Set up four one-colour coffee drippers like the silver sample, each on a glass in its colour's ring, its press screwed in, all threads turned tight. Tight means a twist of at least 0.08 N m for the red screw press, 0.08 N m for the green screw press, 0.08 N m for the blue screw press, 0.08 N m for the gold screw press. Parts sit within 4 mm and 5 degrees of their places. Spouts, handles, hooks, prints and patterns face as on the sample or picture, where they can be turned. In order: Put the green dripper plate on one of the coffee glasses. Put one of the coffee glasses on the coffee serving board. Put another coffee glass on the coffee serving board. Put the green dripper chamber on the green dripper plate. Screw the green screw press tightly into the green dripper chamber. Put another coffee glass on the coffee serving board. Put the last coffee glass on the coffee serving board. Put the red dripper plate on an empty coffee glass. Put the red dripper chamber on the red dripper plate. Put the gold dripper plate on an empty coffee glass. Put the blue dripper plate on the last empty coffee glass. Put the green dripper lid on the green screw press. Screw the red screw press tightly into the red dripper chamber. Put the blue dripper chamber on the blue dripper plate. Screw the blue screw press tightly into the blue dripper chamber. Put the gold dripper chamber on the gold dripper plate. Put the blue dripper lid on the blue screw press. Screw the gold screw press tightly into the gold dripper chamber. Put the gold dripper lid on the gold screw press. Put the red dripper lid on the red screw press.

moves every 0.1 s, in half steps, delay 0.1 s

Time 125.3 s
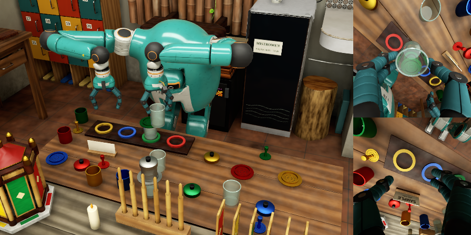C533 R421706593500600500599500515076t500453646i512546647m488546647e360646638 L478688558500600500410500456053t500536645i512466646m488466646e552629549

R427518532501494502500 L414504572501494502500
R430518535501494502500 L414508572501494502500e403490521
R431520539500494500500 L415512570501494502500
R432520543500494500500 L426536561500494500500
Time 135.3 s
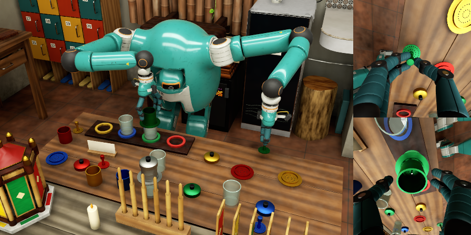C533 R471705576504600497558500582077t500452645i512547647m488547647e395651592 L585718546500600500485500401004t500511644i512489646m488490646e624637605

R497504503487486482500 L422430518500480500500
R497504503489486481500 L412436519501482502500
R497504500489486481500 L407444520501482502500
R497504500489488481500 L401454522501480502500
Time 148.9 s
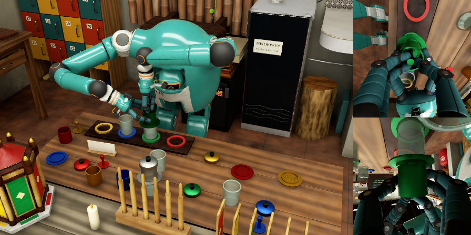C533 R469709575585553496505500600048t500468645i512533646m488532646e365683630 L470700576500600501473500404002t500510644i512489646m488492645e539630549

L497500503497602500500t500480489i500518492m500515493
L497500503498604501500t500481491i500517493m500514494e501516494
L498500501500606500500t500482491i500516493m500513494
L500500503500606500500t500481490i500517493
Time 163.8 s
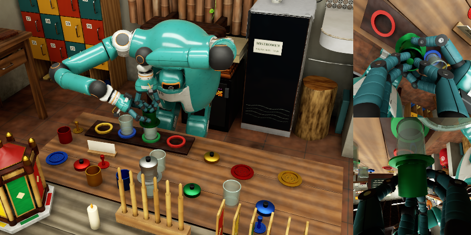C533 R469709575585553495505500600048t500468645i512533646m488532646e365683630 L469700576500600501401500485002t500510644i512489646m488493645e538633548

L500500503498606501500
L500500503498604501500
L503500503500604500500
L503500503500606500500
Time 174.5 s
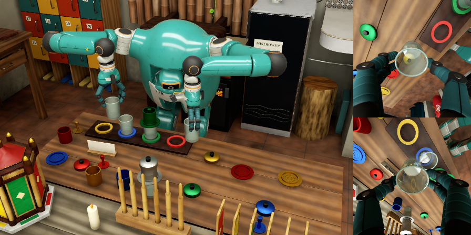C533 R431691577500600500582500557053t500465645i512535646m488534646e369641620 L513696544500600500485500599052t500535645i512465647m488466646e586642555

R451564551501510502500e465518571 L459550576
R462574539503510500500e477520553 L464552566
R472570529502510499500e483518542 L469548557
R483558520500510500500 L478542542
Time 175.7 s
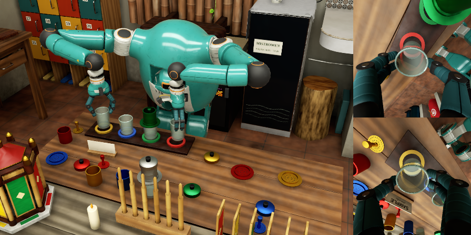C533 R416713592500600500589500545053t500465645i512535646m488534646e360646641 L500713568500600500485500599052t500535645i512465647m488466646e572648548

R495518509 L489522499
R498512504 L494514499
R500512500 L500512500
R500514500 L500512500
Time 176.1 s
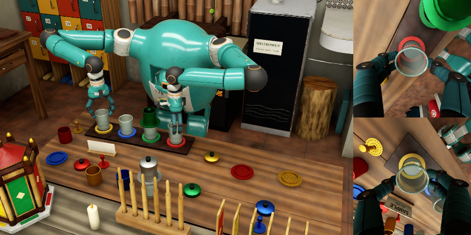C533 R416717594500600500589500545053t500465645i512535646m488534646e359648642 L498717568500600500485500599052t500535645i512465647m488466646e569651547

R500512500 L500510500
R500508500 L500508500
hold
R500504500
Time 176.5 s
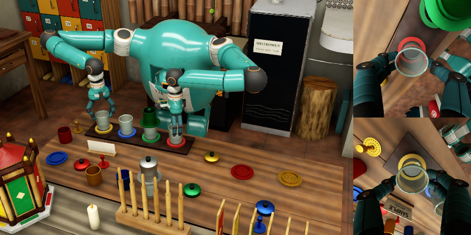C533 R416719594500600500589500545053t500465645i512535646m488534646e359649642 L498719568500600500485500599052t500535645i512465647m488466646e569653547

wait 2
R500502500t500507499i500495500m500495500 Lt500493499i500506499m500505499
R500500500t500500501i500499500m500499500 L500500500t500501500i500501500m500501500
R500498500t500499500i500501500m500501500 L500498500t500502500i500499500m500499500
R500498500t500498500i500503500m500503500 Lt500502500i500497500m500497500
Rt500497500i500504500m500504500 L500498500t500503500i500496500m500496500
Rt500492500i500508500m500509500 Lt500507500i500492500m500492500
Rt500491500i500509500m500510500 Lt500509500i500491500m500490500
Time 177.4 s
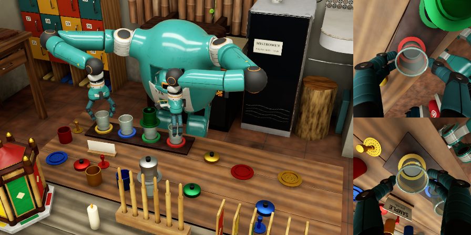C533 R416719594500600500589500545060t500461645i512538646m488537646e359649642 L498718568500600500485500599059t500539645i512462647m488463646e569653547

hold
hold
R500490500500504500500i500501500m500501500 L500482500t500501500i500499500m500499500
R500476500500510500500 L503464497500498500500t500499500i500501500
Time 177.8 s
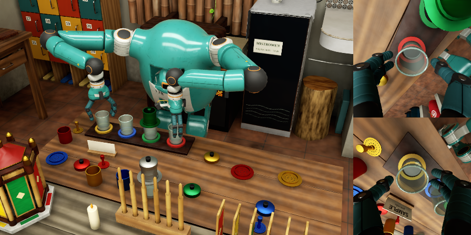C533 R416718594500600500589500545076t500453645i512546646m488546646e359648642 L498718568500600500485500599075t500547645i512454647m488454646e569653547

R498464501498514501500 L515450490t500499500i500501500m500501500
R494458499500518500500 L530444480500496500500
R480460491500522500500 L553458461
R462466482500522500500 L572476446500496500500
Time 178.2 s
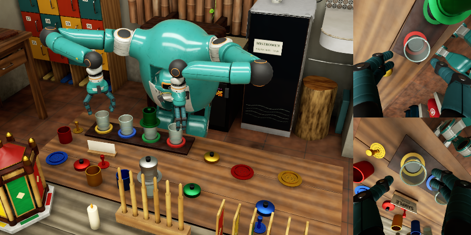C533 R415710593500600500594500534076t500453645i512546646m488546646e359646643 L503707565500600500483500598074t500546645i512455647m488455646e574647549

R452476477500520500500 L582490439500496500500e587486548
R447486477500520500500 L584498438502496499500e583484550
R444494476500520500500 L584504438500496500500
R442496478500520500500 L584510438499496498500
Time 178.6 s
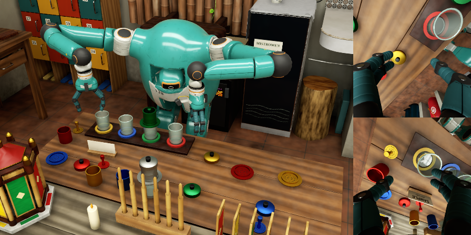C533 R404706589500600500598500518076t500453645i512546646m488546646e359643648 L520706551499600501480499598074t500546645i512455647m488455646e592644558

R443500475500522500500 L584512438499496498500
R443506475500522500500 L582516439500494500500
R447516477500520500500 L581524441
R450524477501520502500 L579534442499496498500
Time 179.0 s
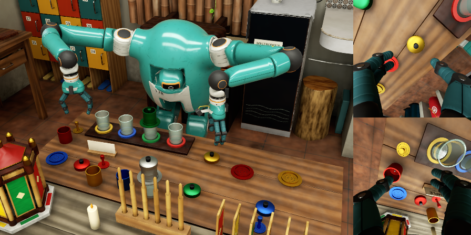C533 R391706583501600500600499502076t500453645i512546646m488546646e358643651 L538709538499600501476499597074t500546645i512455647m488455646e605643568

R452532477500520503500 L572548446499496498500
R452532477498520501500 L566560451499496498500
R459532482500522500500e501502494 L558560457499496498500
R467532486500522500500e499506496 L550554463500496500500
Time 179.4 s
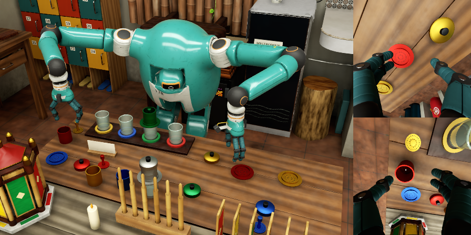C533 R380713579500600500599500487076t500453645i512546646m488546646e358646650 L554720527500600501474499596074t500546645i512455647m488455646e610645573

R478528489498520501500e499508496 L538544474500496500500
R486524493498518501500 L526534481499496498500
R495512497500512500500 L512518490
hold
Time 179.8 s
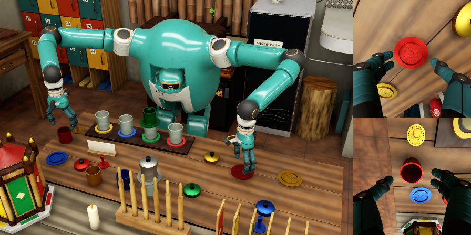C533 R376719577500600500596500472076t500453645i512546646m488546646e358647649 L561728521500600501471499596074t500546645i512455647m488455646e610648573

R500500500
hold
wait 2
R498510501t500505500i500495500m500495500 L501508502
R498522501497500500500 L501516502498500501500
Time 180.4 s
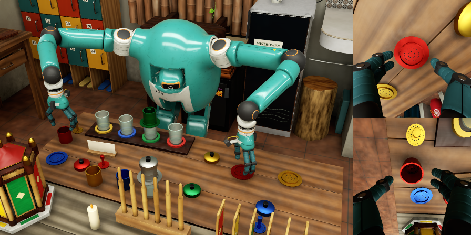C533 R376719577500600500596500472076t500453645i512546646m488546646e358647649 L561729521500600500471500596074t500546645i512455647m488455646e610648573

R498532501t500505500i500495500m500495500 L501524502
R498536501t500505500i500495500m500495500 L500528500
R499532498t500505500i500495500m500495500 L500526500
R500522497t500505500i500495500m500495500 L499516498
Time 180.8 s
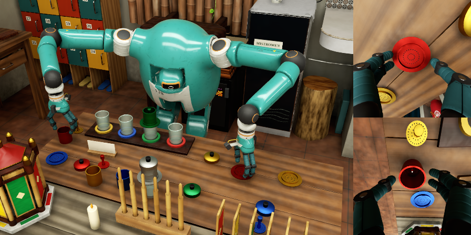C533 R376726577500600499596500472065t500458645i512541646m488540646e358649649 L561733521500600500471500596074t500546645i512455647m488455646e610649572

Rt500505500i500495500m500495500 L502508499
R501504502t500505500i500495500m500495500
R500500500t500505500i500495500m500495500
Rt500505500i500495500m500495500
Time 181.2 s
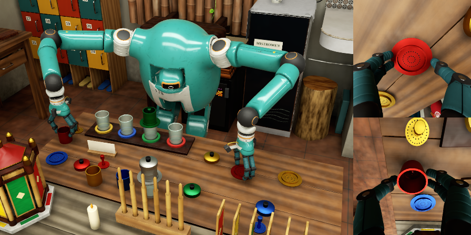C533 R376729577500600499596500472053t500464645i512535646m488535646e357650648 L561735521500600499471500596074t500546645i512455647m488455646e610650572

Rt500501500i500500501m500500501
Rt500505499i500497500m500496500
Rt500510498i500493499m500492499
Rt500514497i500489498m500489498 Li500508500m500508500
Li500512500m500512500
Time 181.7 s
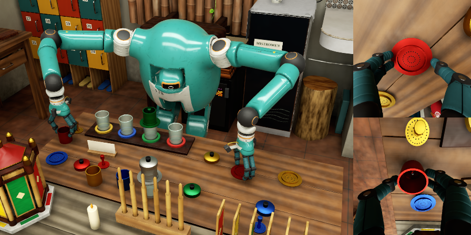C533 R376729577500600499596500472050t500466645i512533647m488533647e357650648 L561735521500600499471501596074t500546645i512455647m488455646e610650572

Rt500514497i500489498m500488498 Li500512500m500512500
L500504503i500503500m500500501
Lt500494500i500502500m500502500
Lt500488499i500505499m500505499
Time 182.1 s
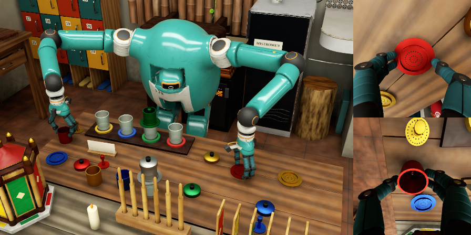C533 R376729577500600499596500472049t500467645i512532647m488533647e357650648 L561735521500600499471501596069t500548645i512462647m488461647e610650572

Lt500484499i500509499m500509499
Lt500488499
hold
hold
R500486500 L501492502
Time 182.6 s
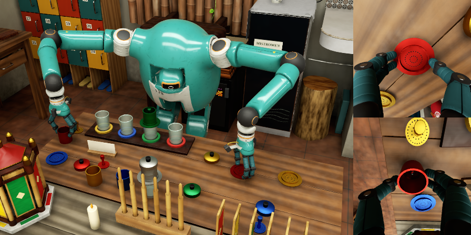C533 R376729577500600499596500472048t500467645i512532647m488533647e357650648 L561735521500600499471501596064t500542645i512462647m488461647e610650572

R503472500500502500500 L500478503
R508456501500504500500 L494456505
R516446500500504500500 L486440512
R531442500500504500500 L471432527
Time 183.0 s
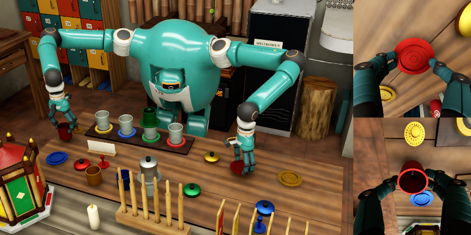C533 R377721577500600499595500470048t500467645i512532647m488533647e358648649 L560728522500600500471500596064t500542645i512462647m488461647e610648573

R548444502503504500500 L454430541e498470507
R558446501501504502500e506484482 L443434550e496476501
R561450499500504500500 L440438553
R563450497500504500500 L435448557
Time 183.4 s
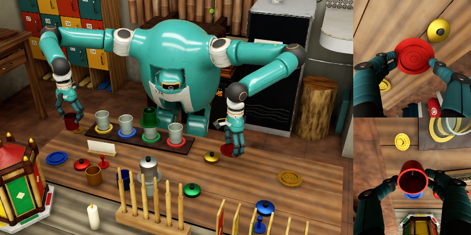C533 R388709577499600499594500467048t500467645i512532647m488533647e358645647 L550714531500600499471501596064t500542645i512462647m488461647e610643574

R564456499502504499500 L431462560
R567458499500504500500 L427474563
R570466499500504500500 L426480564501498502500
R574476498499504498500 L424486565e460498461
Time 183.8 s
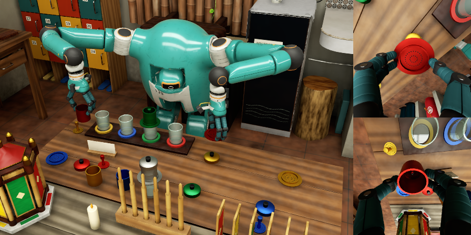C533 R402699576499600499593500464048t500467645i512532647m488533647e360643640 L535706545500600499471501596064t500542645i512462647m488461647e606642570

R577486499502504499500e517492452 L423490567e446500454
R578494497502504499500 L423496567e438502450
R577502499500504500500 L424502565
R571506498499504498500 L431508560
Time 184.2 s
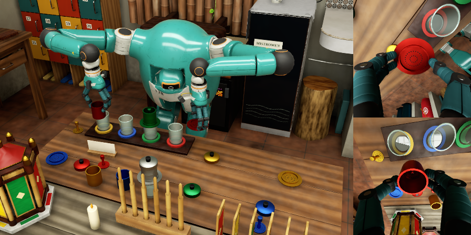C533 R419697576499600500592500461048t500467645i512532647m488533647e364642629 L518704559500600499470501595064t500542645i512462647m488461647e595643560

R561508499499504498500 L440512553
R547506497500504500500 L454516538
R536504499502504499500 L469518526501500502500
R520502499 L486514514
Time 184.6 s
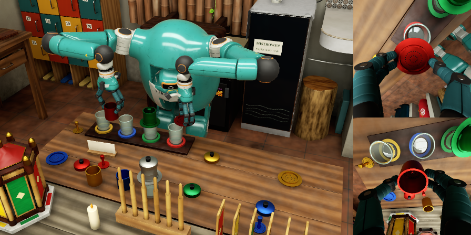C533 R432698576499600500591500459048t500467645i512532647m488533647e369643619 L507707569500600499470501595064t500542645i512462647m488461647e580645551

hold
hold
hold
L482502491
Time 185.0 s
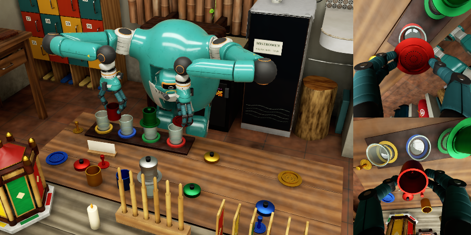C533 R433698576500600500591500458048t500467645i512532647m488533647e370643617 L506708570500600500470500595064t500542645i512462647m488461647e578646550

L465506483
L463508484
L473510489
L485510494e483500496
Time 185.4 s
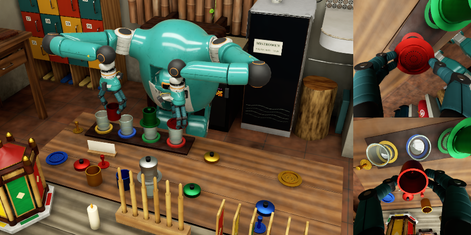C533 R433698575500600500591500458048t500467645i512532647m488533647e370643617 L499710567500600500470500595064t500542645i512462647m488461647e572648548

L495510497
L499508498
R500500500 L500510500
L500508500
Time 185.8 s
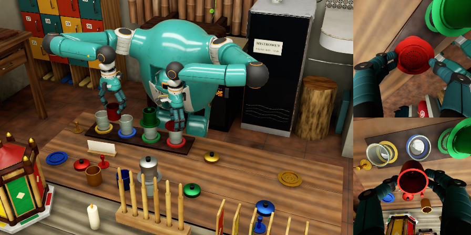C533 R433698576500600500591500458048t500467645i512532647m488533647e370643617 L498712567500600500470500595064t500542645i512462647m488461647e570648547

L500506500
hold
hold
hold
